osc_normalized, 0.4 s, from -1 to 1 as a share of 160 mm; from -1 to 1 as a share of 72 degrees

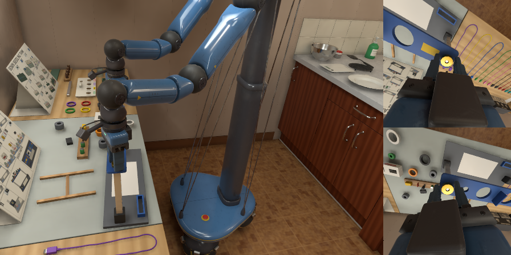R 554 159 258, 1 0 -100, -36 93 0, 36. L 578 538 258, 0 0 -100, -27 96 0, 36. Base. Camera 589 1246 813, -27 -81 -52, -96 26 8

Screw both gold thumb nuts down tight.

[0.000, 0.004, -0.004, 0.000, 0.002, 0.024, 0.54, 0.002, -0.001, 0.001, -0.001, 0.000, 0.024, 0.55, 0.000, 0.000, 0.000]
